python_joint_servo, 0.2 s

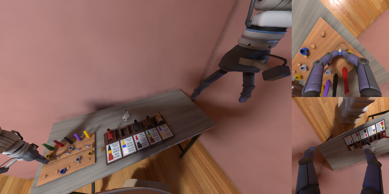R joints 151 17 -122 100 -72 55 75, 344 -193 448, 0 0 -100, 0 100 0, 126, tips 0 -74 146, 0 74 147. L joints 86 92 -123 99 -53 -5 -12, 196 569 48, 0 0 -100, 30 95 0, 5, tips 0 10 147, 0 -12 147. Torso joints 639. Base. Head 6 43. Camera 97 11 655, 73 7 -68, 10 -99 0
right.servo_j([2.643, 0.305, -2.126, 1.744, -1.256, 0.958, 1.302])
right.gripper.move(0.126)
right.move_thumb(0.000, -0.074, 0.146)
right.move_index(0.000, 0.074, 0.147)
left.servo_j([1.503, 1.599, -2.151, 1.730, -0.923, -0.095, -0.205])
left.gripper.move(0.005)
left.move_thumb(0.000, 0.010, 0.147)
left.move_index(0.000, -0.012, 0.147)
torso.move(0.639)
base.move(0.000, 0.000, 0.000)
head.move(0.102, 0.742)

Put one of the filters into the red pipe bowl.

right.servo_j([2.643, 0.304, -2.126, 1.743, -1.256, 0.958, 1.302])
left.servo_j([1.503, 1.599, -2.149, 1.728, -0.925, -0.092, -0.214])
left.gripper.move(0.000)
left.move_thumb(0.000, 0.007, 0.145)
left.move_index(0.000, -0.006, 0.145)
